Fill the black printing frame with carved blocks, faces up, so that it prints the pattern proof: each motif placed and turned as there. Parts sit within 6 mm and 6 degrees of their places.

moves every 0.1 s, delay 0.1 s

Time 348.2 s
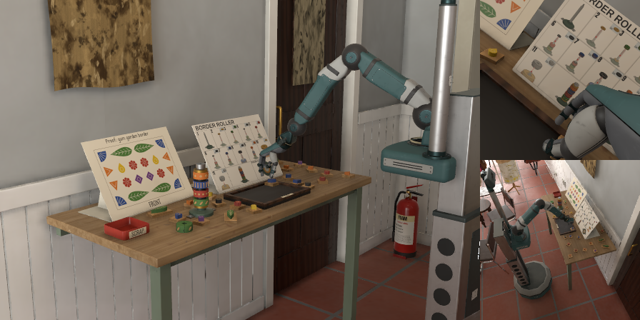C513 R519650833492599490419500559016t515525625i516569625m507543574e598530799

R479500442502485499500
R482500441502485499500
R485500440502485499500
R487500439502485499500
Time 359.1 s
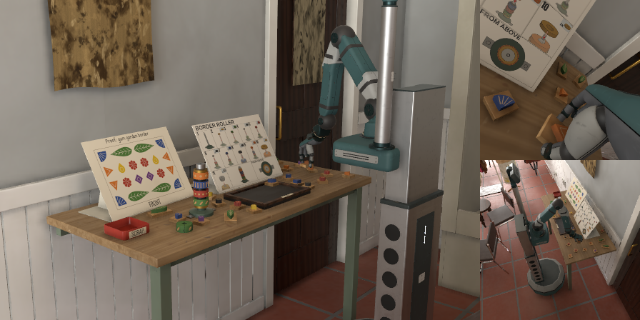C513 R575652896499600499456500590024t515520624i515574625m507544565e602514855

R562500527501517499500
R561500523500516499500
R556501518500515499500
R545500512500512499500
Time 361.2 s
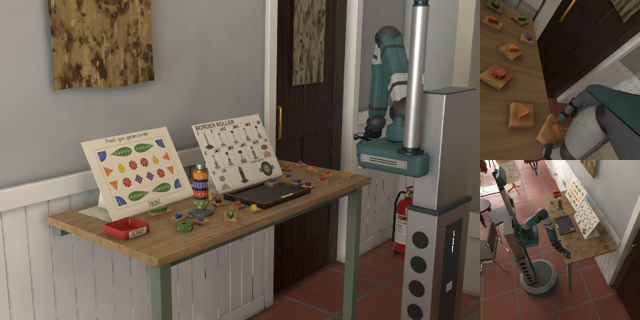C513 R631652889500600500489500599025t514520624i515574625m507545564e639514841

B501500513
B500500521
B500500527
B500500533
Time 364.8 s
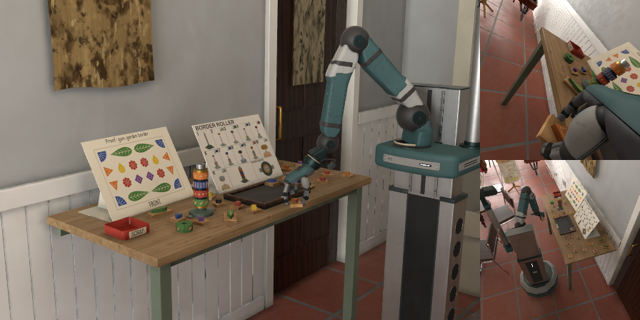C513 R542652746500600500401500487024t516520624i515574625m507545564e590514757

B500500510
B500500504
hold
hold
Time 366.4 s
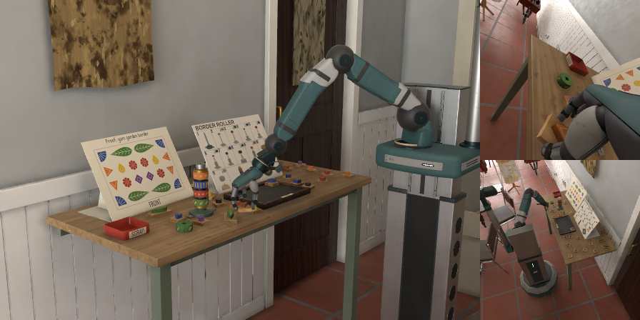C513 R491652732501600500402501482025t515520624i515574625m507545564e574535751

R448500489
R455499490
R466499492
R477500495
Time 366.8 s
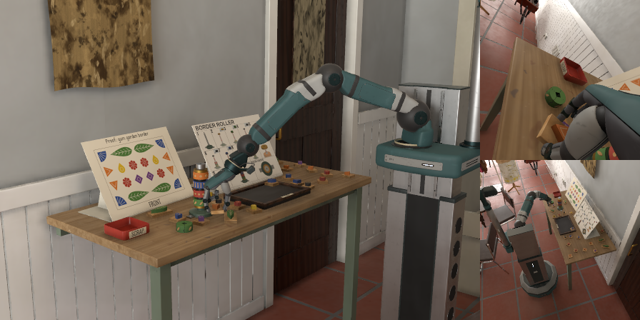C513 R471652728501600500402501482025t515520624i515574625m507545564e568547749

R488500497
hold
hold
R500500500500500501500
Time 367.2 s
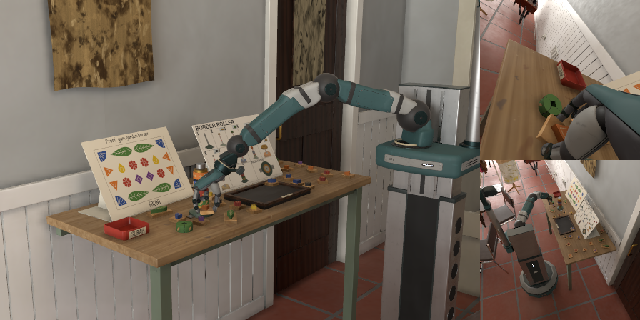C513 R465652726501600500402501482025t515520624i515574625m507545564e566553749

hold
B501500500
B508500500
B521500500
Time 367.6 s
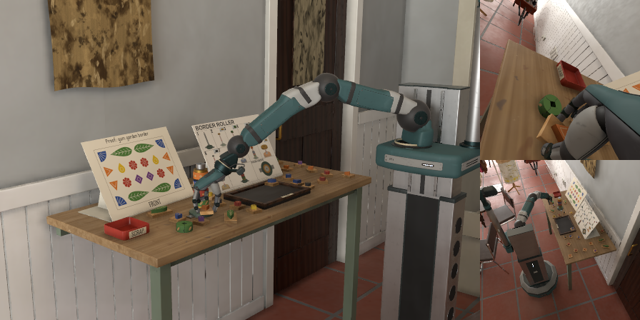C513 R465652726500600500402500482025t515520624i515574625m507545564e565553748

B536500500
B547500499
B554500498
B557500498
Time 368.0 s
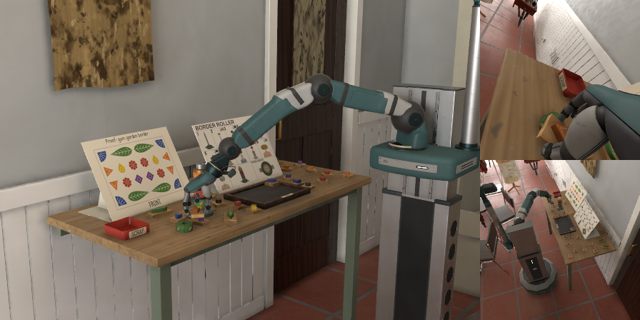C513 R453652713500600500402500482025t515520624i515574625m507545564e553553734

B555500499
B548500499
R501499501 B537500499
B524500499
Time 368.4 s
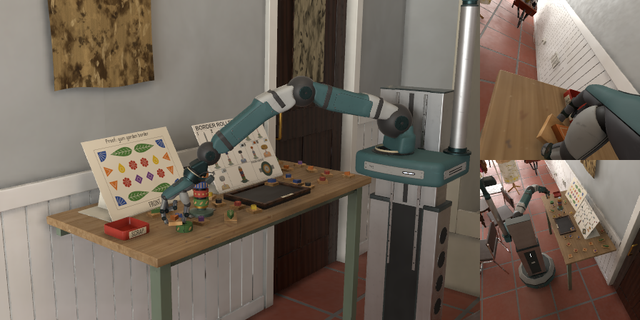C513 R439652698500600500402500483025t515520624i515574625m507545564e541553721

hold
hold
hold
hold
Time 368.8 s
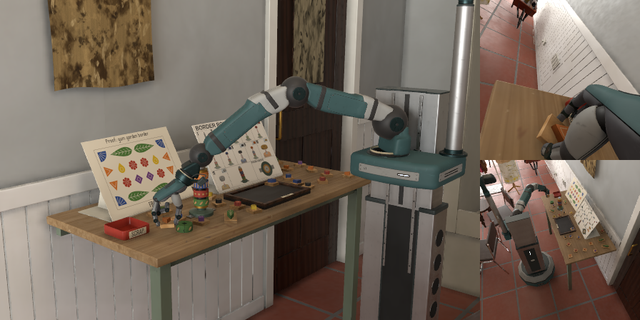C513 R436652695500600500401500483025t515520624i515574625m507545564e537552717

hold
hold
hold
hold
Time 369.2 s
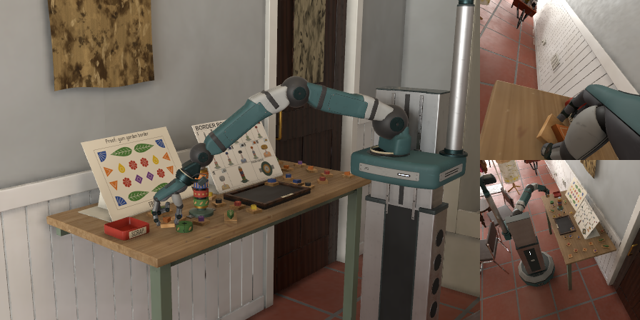C513 R435652695500600500401500483025t515520624i515574625m507545564e537553717

R500501500
R500508502
R500515504
R500519504500501500500
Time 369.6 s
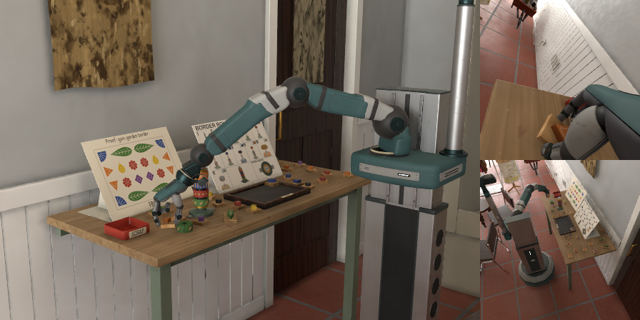C513 R436654695500600500401500483025t515520624i515574625m507545564e536555717

R500519503
R500516501
R500513501
R500509500
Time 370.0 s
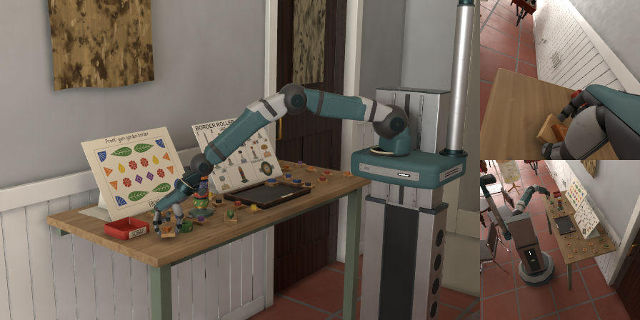C513 R436661696500600500401500484025t515520624i515574625m507545564e535559717

R500507500
R501504500502496501500
R501501499505492502500
R501500498508488502500
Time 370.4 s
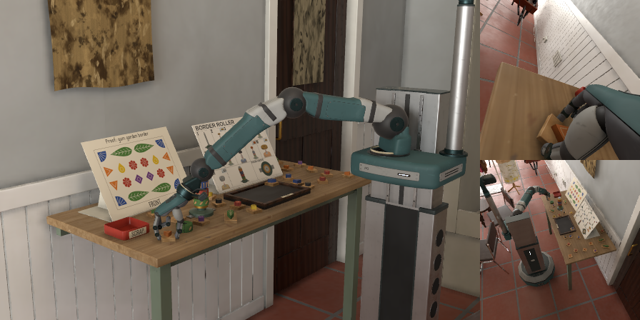C513 R436664696499600501402500481025t515520624i515574625m507545564e535561717

R501500498510486503500
R501500498509488503500
R501500499506491502500
R500500499503495501500
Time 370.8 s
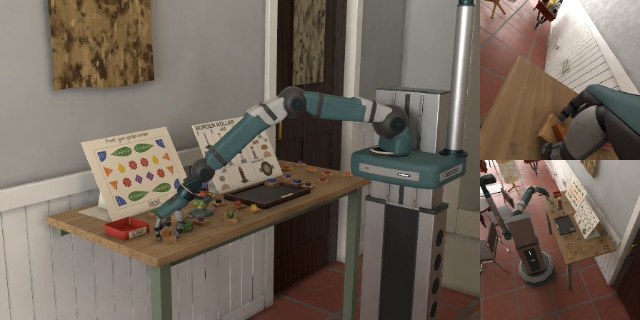C513 R436664696494599515407500462025t515520624i515574625m507545564e535560716

hold
hold
R500501500500500500500t501505499i501495499
Rt500502500i500498500
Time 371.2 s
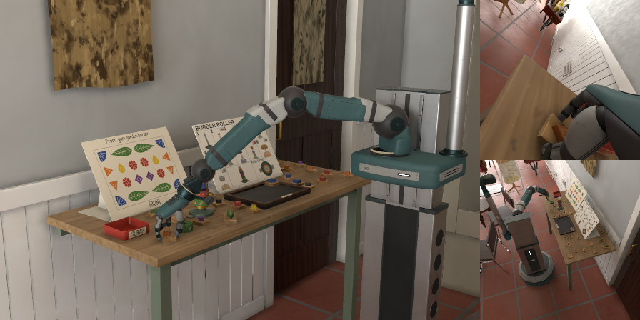C513 R436664696493598516409500460025t515519624i515574625m507545564e535561716

Rt500499500i500501500
Rt500497500i500503500
Rt500495500i500505500
Rt500493500i500507500m500499504
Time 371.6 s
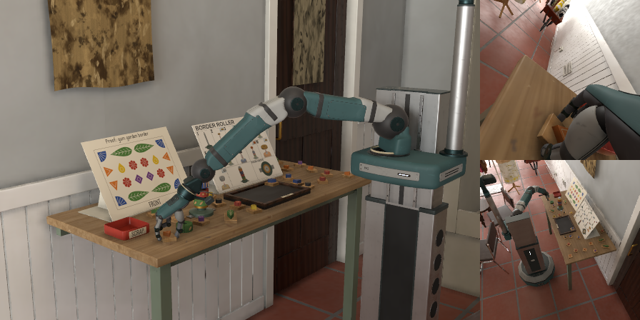C513 R436664696493598516409500460027t514517624i515575625m507545564e535561716

Rt500493500i500507500m500500506
Rt501495500i501506500m500500506
R500499500t501497500m500500506
R500496500
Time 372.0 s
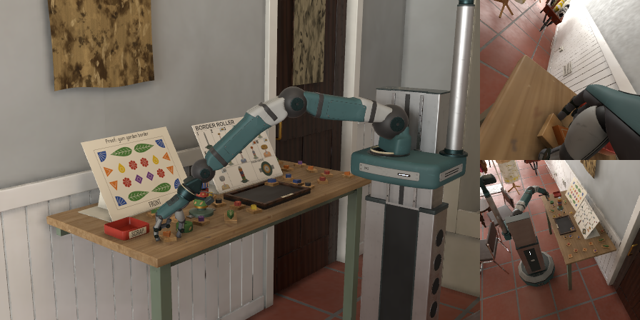C513 R436664696493598516409500460038t515511624i515583625m507544570e535561716

R500492500t501501500i500499500
R500487500t500502500
R500483501i500498500m500500501
R500481501
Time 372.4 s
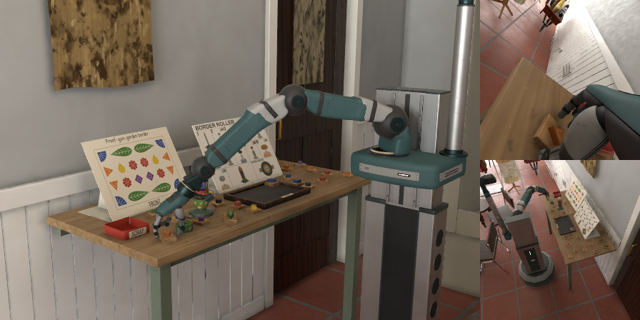C513 R436660696492598516409500460037t515511624i516583625m507544573e536557716

R500481500
R500485500
R500490500
R500495500
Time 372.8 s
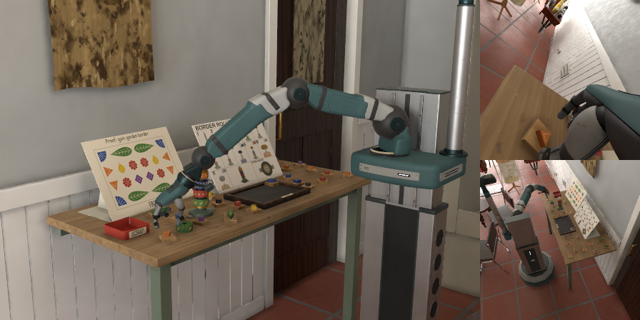C513 R436653696492598516409500460036t515512624i516582625m507544574e537552716

hold
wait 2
Rt500498501i500503501m499500504
Rt500491501i503511501m498505522
Rt500482500i505517500m498528543
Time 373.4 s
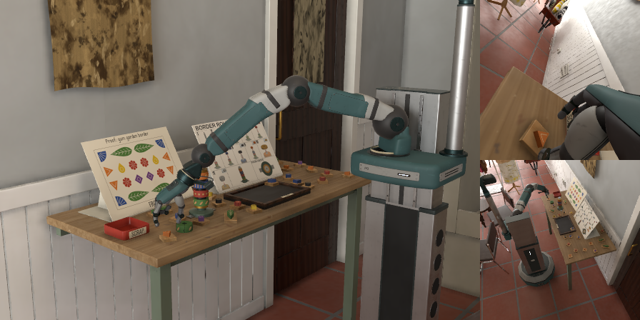C513 R436652696493598516409500460037t515511624i516583625m506544575e537552716

Rt500480498i505517499m501551544
Rt500485498i503512498m503552527
Ri504506499m501537508
Rm500518500
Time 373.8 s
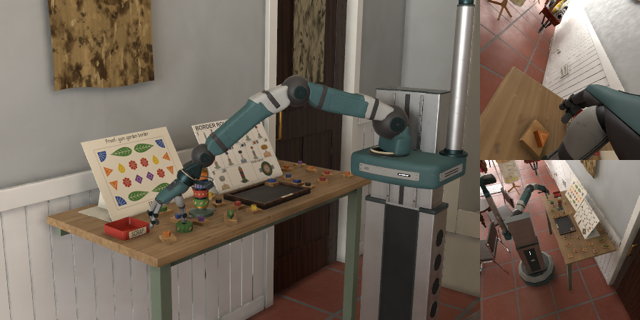C513 R436652696493598516409500460095t515489623i521604625m507594626e537552716

hold
Rt500505502i500495501m500494500
R500500502498504500500t500511501i500486501m500488500
R499499504494508499500t500511501i500487500m500488500
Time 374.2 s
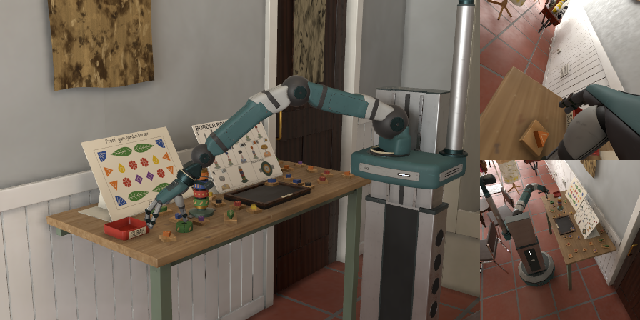C513 R436652696493598516409500460096t515489623i524604625m506604625e537552716

R499499507491513498500t500511501i500490500m500488500
R499499509488518497500t500507499i500489500m500488500
R499499511486520497500t500505499i500488500m500488500
R499500511487519497500t500507499i500489500m500488500
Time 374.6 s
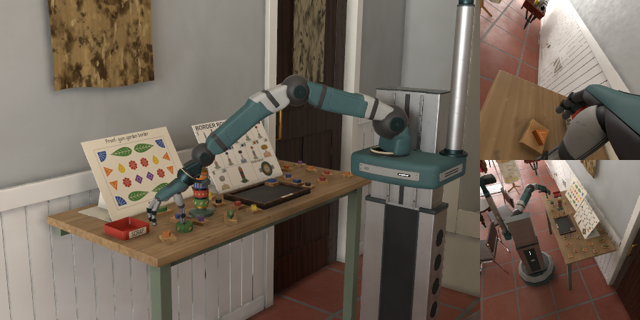C513 R436652698497600504402498478070t515503625i524588626m506587625e537551718

R499500509490515498500t500510500i500488500m500488500
R499500506493510499500t500510500i500489500m500489500
R500500503496505499500t500511500i500494500m500495500
R500500501499502500500t500510500i500497500m500497500
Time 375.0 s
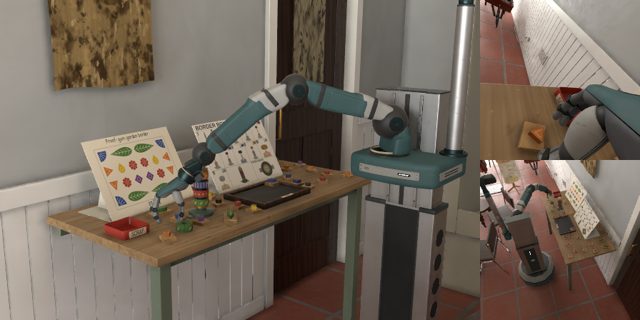C513 R435652701499599488400500503042t515514625i524571626m506571625e537551720

Rt500502500
Rt500502499i500497499m500496499
R500500500t500505500i500499500m500499500
R500504496501499500500t500505500i500498500m500499500
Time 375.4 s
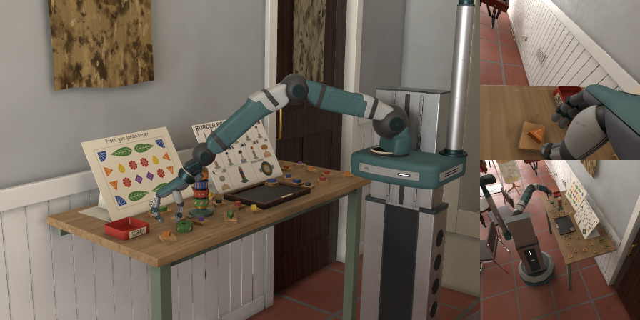C513 R435652702499599488400500503033t515520624i524568625m506568625e537551720

R500509491501498500500t500507499i500498499m500498499
R500512491501498500500t500502500i500501500m500501500
R500514494
R500512497
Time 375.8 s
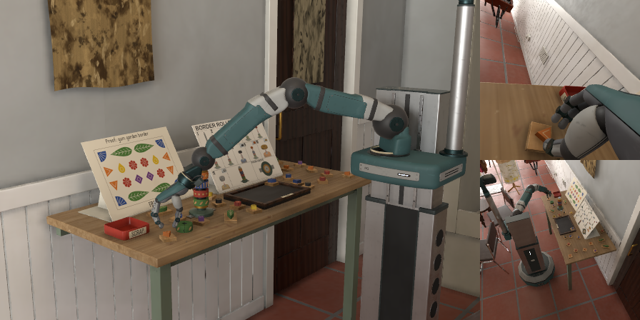C513 R435657699500599488400500500028t515525624i524568625m506568625e536555719

R501510499500500500500
R501507500
R500506500
hold
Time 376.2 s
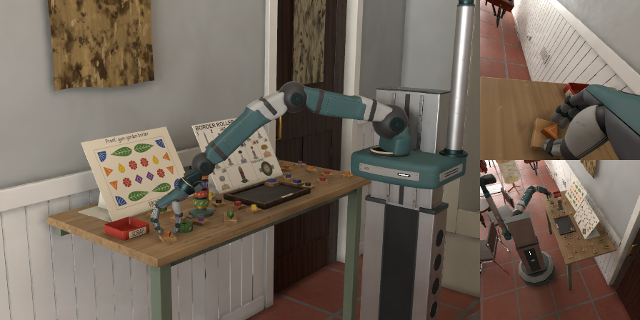C513 R435661698500599488400500500029t515525624i524569625m506569625e535557719

hold
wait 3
Rt500505500i500495500m500495500
hold
Rt500505500i500495500m500495500
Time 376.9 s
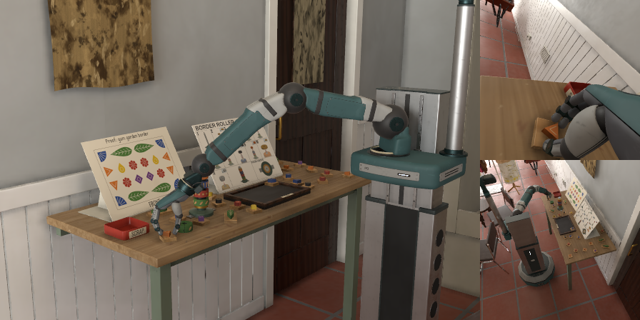C513 R435661698500599488400500500027t515526624i524568625m506568625e535558719

Rt500505500i500495500m500495500
Rt500504500i500495500m500495500
Rt500504500i500494500m500495500
Rt500505500i500494500m500495500
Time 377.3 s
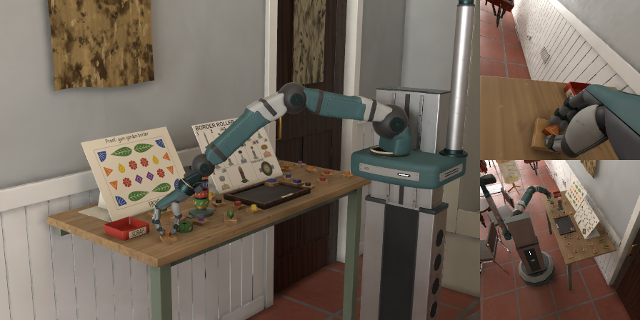C513 R435661698500599488400500500014t515532625i524561626m506561625e535558719

Rt500500499i500500499m500495500
Rt500500499m500494499
Ri499501499m500494499
Rm500497500
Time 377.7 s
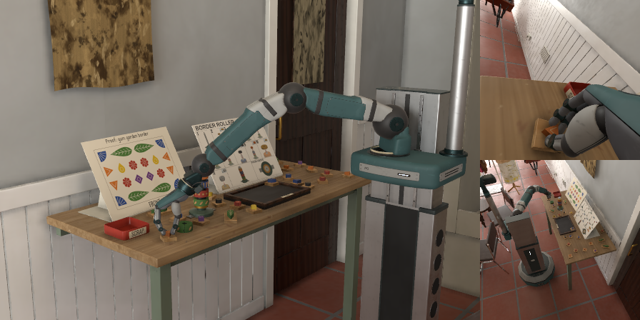C513 R435661698500599488400500500011t515531624i524560625m506555626e535558719

Rt500506499i499498500m500500499
R500495500
R500486500i500497499
R509478501t500504499m500498499
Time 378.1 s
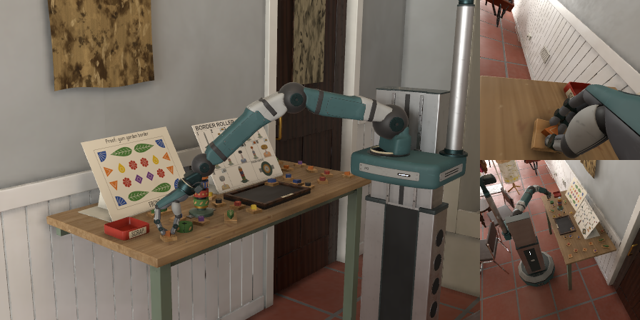C513 R435660698500599488400500500010t515533624i524561626m506556625e535557719

R523473504
R539477507
R552487510
R558495511
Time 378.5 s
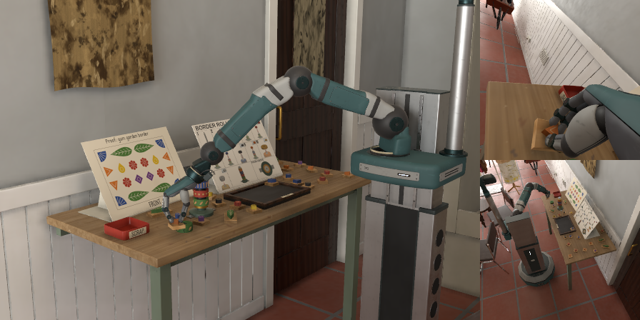C513 R448650700499599488400499501010t515533624i524560625m507555625e543537720

R560499512
R561501512
R561501511500501499500
R560501514
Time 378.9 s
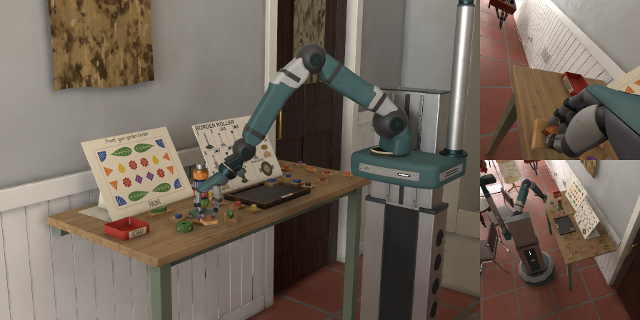C513 R471649705499599489400499501010t515533624i524560625m507555625e551526721

R559501518500502499500
R551501528500505499500
R538501542500509499500
R523501553500512499500
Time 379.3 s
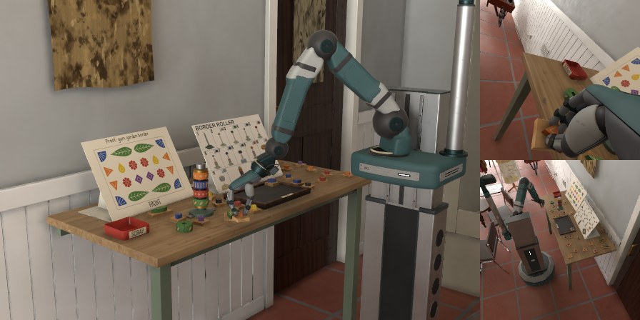C513 R498649715498599488400499507010t515533624i524560625m507555625e560515727

R510501560500514499500
R504501563500515499500
R503500565501515499500
R507500566501515499500
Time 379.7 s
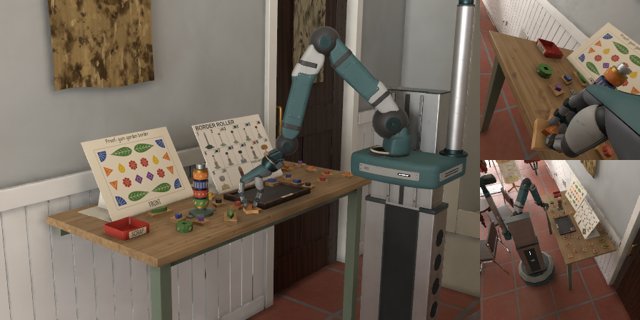C513 R503649740497599488404500528010t515533624i524560625m507555625e562514739

R511500565501516500500
R514500564500516500500
R518500564501516500500
R522501563501515500500
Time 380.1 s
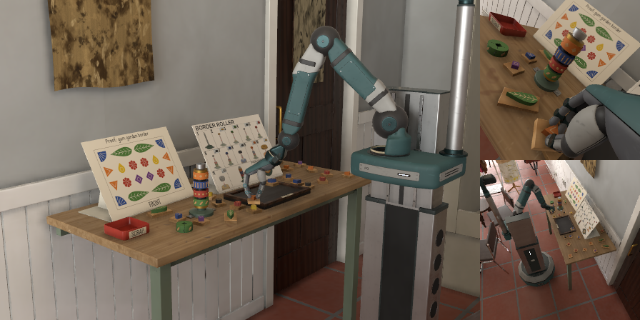C513 R508649766494599489413500549010t515533624i524560625m507555625e565514752

R526501561501515500500
R529500560501516500500m500499500
R533500558501516500500
R536500556501516499500
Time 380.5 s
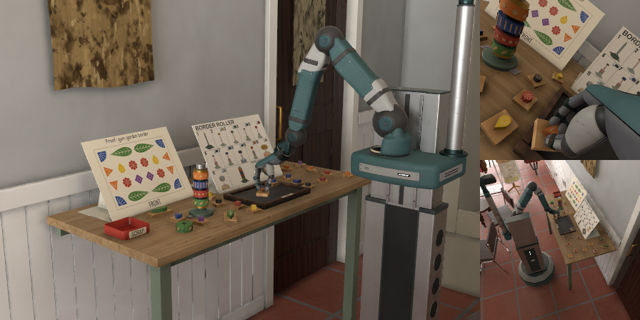C513 R517649787492599491425500566010t515533624i524560625m507555625e570514761

R539500554500516499500
R542500552501516500500
R545501549501515500500
R542501550501515499500
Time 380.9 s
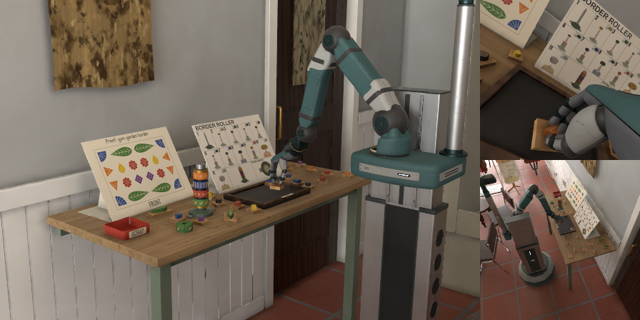C513 R533649809490599493442500582010t515533624i524560625m507556625e578514771

R534500555501514499500
R518500555500510499500
R497501552500505499500
R485500543501502500500
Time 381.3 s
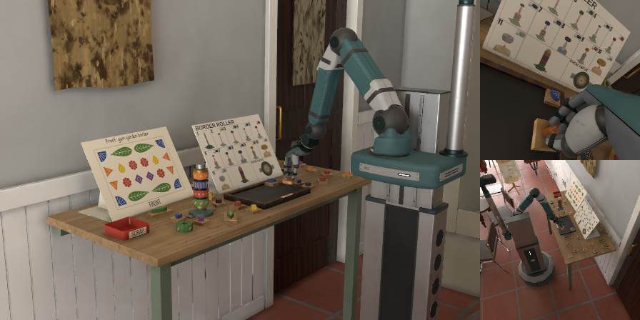C513 R546650833490599495459501591010t515533624i524560625m507556625e585518782

R485500531
R491499518
R497500507
hold
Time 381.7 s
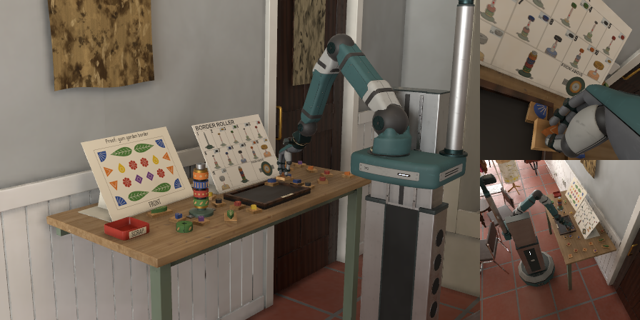C513 R540650844490599495460501592010t515533624i524560625m507556625e584521784

hold
hold
hold
R500499500
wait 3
R497502496499502502500
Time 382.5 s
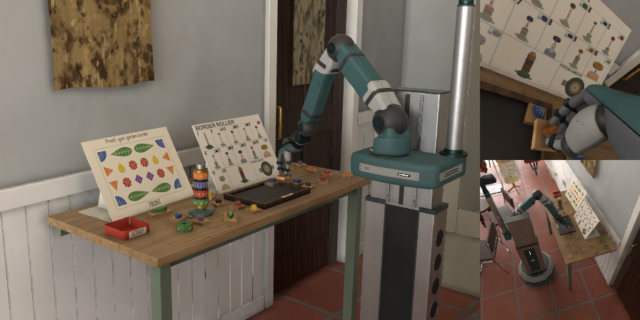C513 R540650845490599496460500592010t515533624i524560625m507556625e584521785

R495505493498503503500
R495509494499503503500
R497511496499502502500
R499511498
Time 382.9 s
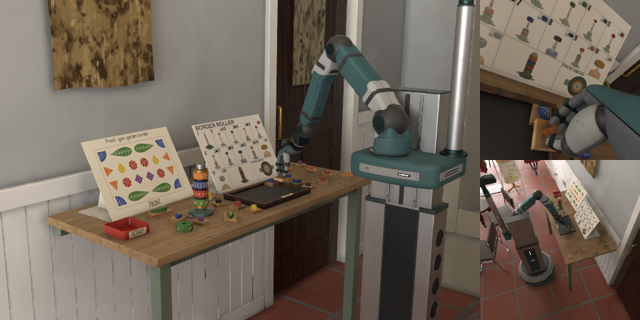C513 R538652842486599494464500593010t515533624i524560625m507556625e582523786

R499509500
R500507501
R500506502
R500504503
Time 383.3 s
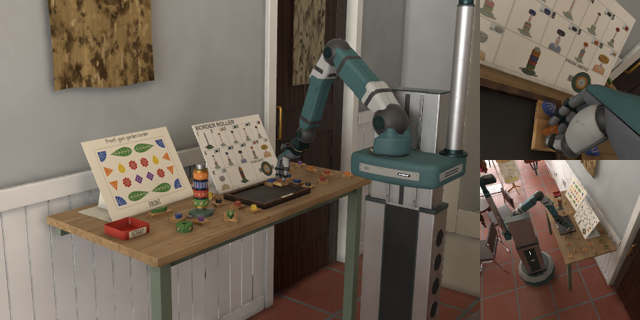C513 R538656842486599494464501593010t515533624i524560625m507556625e581526787

R500503503
R500503502
R500503501
R500501501
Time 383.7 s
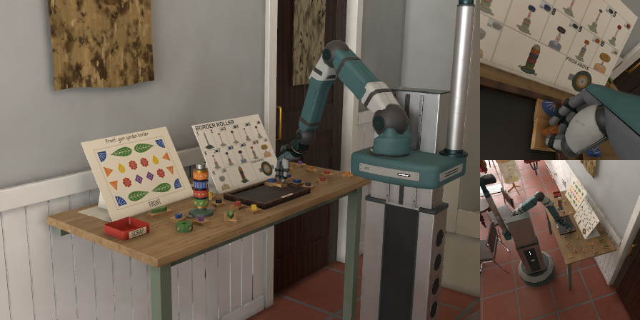C513 R538658843486599494464500593010t515533624i524560625m507556625e580527788

hold
hold
Rt500503499i499498500
Rt500501500i500499500
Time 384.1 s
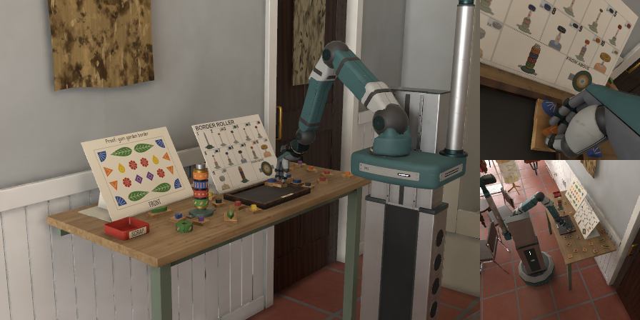C513 R538658843486599494464500593010t515532624i524560625m507555625e580527788

Rt500499500i500501500m500501500
Rt500497500i500503500m500504500
Rt500496500i500505500m500505500
hold
Rt500499500
